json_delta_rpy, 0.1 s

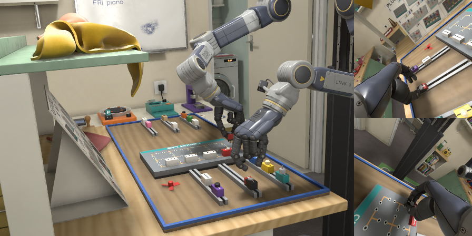R 393 30 88, -1 0 -100, -99 12 1, 13, tips 15 32 124, 23 60 125, 7 60 125, -10 42 56, -22 42 51. L 462 285 86, 0 0 -100, -100 0 0, 26, tips 15 -26 124, 24 -67 125, 6 -67 125, -10 -40 66, -22 -39 60. Base. Camera 881 1039 424, -29 -92 -24, -95 32 -6

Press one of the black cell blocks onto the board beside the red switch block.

{"right": {"position": {"x": -0.6, "y": 3.5, "z": -0.8}, "rotation": {"roll": -0.1, "pitch": -0.3, "yaw": 1.3}, "grip": 0.00}}
